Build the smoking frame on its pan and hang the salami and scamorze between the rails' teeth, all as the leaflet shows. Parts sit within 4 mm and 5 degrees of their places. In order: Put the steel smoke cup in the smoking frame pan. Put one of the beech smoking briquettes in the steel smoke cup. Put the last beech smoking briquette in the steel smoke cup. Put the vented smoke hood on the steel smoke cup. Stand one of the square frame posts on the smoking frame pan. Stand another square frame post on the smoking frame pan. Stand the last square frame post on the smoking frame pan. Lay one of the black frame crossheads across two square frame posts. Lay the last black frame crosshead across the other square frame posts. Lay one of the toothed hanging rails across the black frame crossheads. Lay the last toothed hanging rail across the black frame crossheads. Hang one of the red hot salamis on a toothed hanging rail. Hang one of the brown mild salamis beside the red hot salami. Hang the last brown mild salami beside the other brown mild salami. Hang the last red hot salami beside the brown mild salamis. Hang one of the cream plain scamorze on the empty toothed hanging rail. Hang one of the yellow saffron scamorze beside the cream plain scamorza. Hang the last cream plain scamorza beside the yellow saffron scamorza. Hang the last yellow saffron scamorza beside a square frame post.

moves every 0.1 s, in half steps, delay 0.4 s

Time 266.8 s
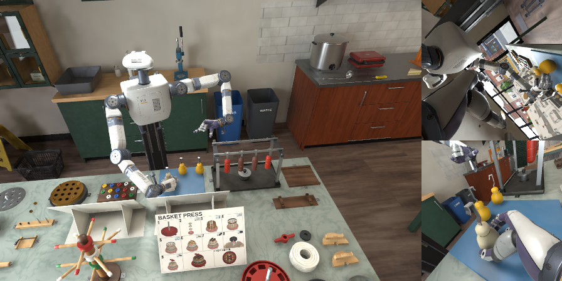C538 R426808538481558579597496526056t519508625i521579626m503579627r490540566l479539560e356761544 L481757593459503409591503459072t515512623i515394624m506457575r490459566l479461559e519703690

R508438473488500503500i501500500m501499500
R499426498479498507500e449490479
R492414527472496510500e426496480
R489410549468496512500
R487408560465496511500
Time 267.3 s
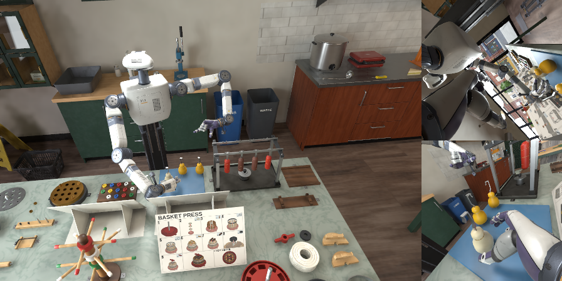C538 R428801531481559579597497526079t515500625i523593626m506594626r490540566l479539560e360756541 L481757593459503409591503459072t515512623i515394624m506457575r490459566l479461559e519703690

R486404563464494512500m501500500
R483400562462496512500
R475398557462498512500
R458398544462504508500
R444398531464510503500
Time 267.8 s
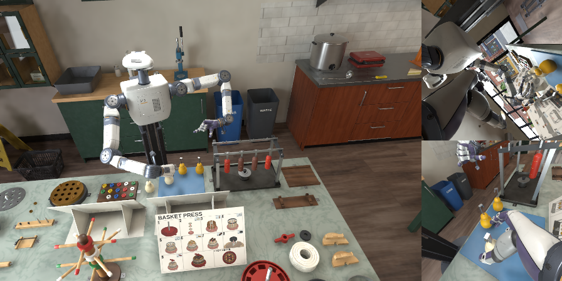C538 R426781539473575560595512527078t515500625i524593626m506593626r490540566l479539560e345754536 L481757593459503409591503459072t515512623i515394624m506457575r490459566l479461559e519703690

R428402514466518497500
R417410499469522494500
R406420485473526488500
R403430473476528484500
R400438465479530483500
